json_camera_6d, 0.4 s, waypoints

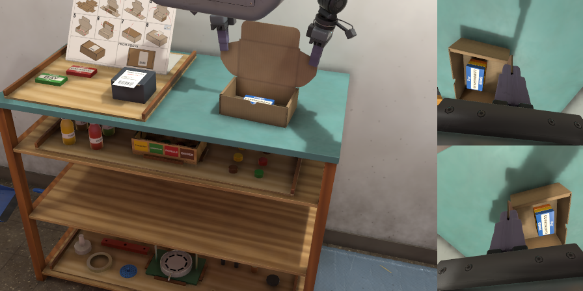R 306 -269 1655, -15 79 59, -42 49 -77, 2. L 20 -335 1742, 11 85 51, 30 -52 80, 2. Base. Camera 860, 2 -83 -55
{"right": {"position": [0.306, -0.269, 1.655], "rotation": [0.895, 0.362, -0.260, -0.420, 0.487, -0.766], "gripper": 0.002}, "left": {"position": [0.020, -0.335, 1.742], "rotation": [-0.949, -0.065, 0.307, 0.296, -0.516, 0.804], "gripper": 0.002}, "base": [0.000, 0.000, 0.000]}

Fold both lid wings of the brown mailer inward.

{"right": {"position": [0.285, -0.257, 1.635], "rotation": [0.497, 0.595, -0.632, -0.862, 0.259, -0.435], "gripper": 0.000}, "left": {"position": [0.020, -0.316, 1.715], "rotation": [-0.942, 0.269, -0.200, -0.318, -0.527, 0.788], "gripper": 0.000}, "base": [0.000, 0.000, 0.000]}
